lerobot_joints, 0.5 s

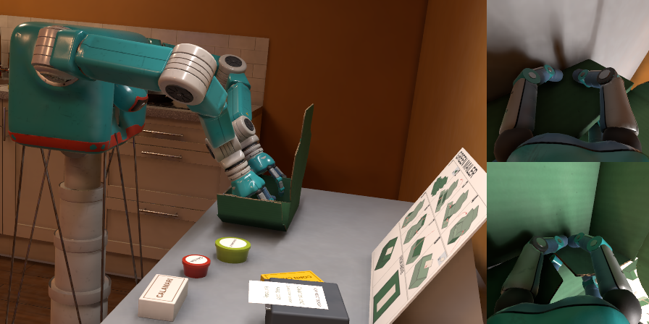R joints 85 38 -108 102 41 -59 157, 518 -147 19, 56 -3 -82, 53 -76 38, 7, tips 0 -9 123, 9 0 122, 0 11 123, -9 0 123. L joints 80 36 -102 97 34 -49 -34, 538 83 25, 60 -20 -78, 68 64 36, 21, tips 0 18 122, 18 0 122, 0 -17 121, -18 0 121. Torso joints 445. Base. Camera 548 -1447 433, -7 98 -21, 99 9 9
{"right_j1.pos": 85.4, "right_j2.pos": 37.9, "right_j3.pos": -108.4, "right_j4.pos": 102.4, "right_j5.pos": 40.8, "right_j6.pos": -59.2, "right_j7.pos": 156.7, "right_grip.pos": 5, "right_thumb_x.pos": 0.0, "right_thumb_y.pos": -9.0, "right_thumb_z.pos": 123.0, "right_index_x.pos": 8.7, "right_index_y.pos": 0.0, "right_index_z.pos": 122.5, "right_middle_x.pos": 0.0, "right_middle_y.pos": 10.9, "right_middle_z.pos": 122.9, "right_ring_x.pos": -8.6, "right_ring_y.pos": 0.0, "right_ring_z.pos": 122.9, "left_j1.pos": 80.4, "left_j2.pos": 36.1, "left_j3.pos": -101.6, "left_j4.pos": 97.5, "left_j5.pos": 33.5, "left_j6.pos": -49.3, "left_j7.pos": -34.5, "left_grip.pos": 17, "left_thumb_x.pos": 0.0, "left_thumb_y.pos": 17.7, "left_thumb_z.pos": 121.7, "left_index_x.pos": 18.2, "left_index_y.pos": 0.0, "left_index_z.pos": 121.5, "left_middle_x.pos": 0.0, "left_middle_y.pos": -17.2, "left_middle_z.pos": 121.3, "left_ring_x.pos": -18.3, "left_ring_y.pos": 0.0, "left_ring_z.pos": 121.2, "t1.pos": 445.1, "forward.pos": 0.0, "left.pos": 0.0, "turn_left.pos": 0.0}

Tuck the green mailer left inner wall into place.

{"right_j1.pos": 85.1, "right_j2.pos": 38.6, "right_j3.pos": -106.0, "right_j4.pos": 103.3, "right_j5.pos": 42.1, "right_j6.pos": -63.0, "right_j7.pos": 155.6, "right_grip.pos": 19, "right_thumb_x.pos": 0.0, "right_thumb_y.pos": -18.4, "right_thumb_z.pos": 123.4, "right_index_x.pos": 15.8, "right_index_y.pos": 0.0, "right_index_z.pos": 123.3, "right_middle_x.pos": 0.0, "right_middle_y.pos": 19.9, "right_middle_z.pos": 123.7, "right_ring_x.pos": -18.9, "right_ring_y.pos": 0.0, "right_ring_z.pos": 124.0, "left_j1.pos": 76.7, "left_j2.pos": 35.7, "left_j3.pos": -101.7, "left_j4.pos": 96.3, "left_j5.pos": 26.4, "left_j6.pos": -48.0, "left_j7.pos": -32.0, "left_grip.pos": 16, "left_thumb_x.pos": 0.0, "left_thumb_y.pos": 16.9, "left_thumb_z.pos": 121.3, "left_index_x.pos": 15.5, "left_index_y.pos": 0.0, "left_index_z.pos": 120.7, "left_middle_x.pos": 0.0, "left_middle_y.pos": -16.6, "left_middle_z.pos": 120.5, "left_ring_x.pos": -17.8, "left_ring_y.pos": 0.0, "left_ring_z.pos": 121.3, "t1.pos": 445.5, "forward.pos": 0.2, "left.pos": 0.0, "turn_left.pos": 0.0}
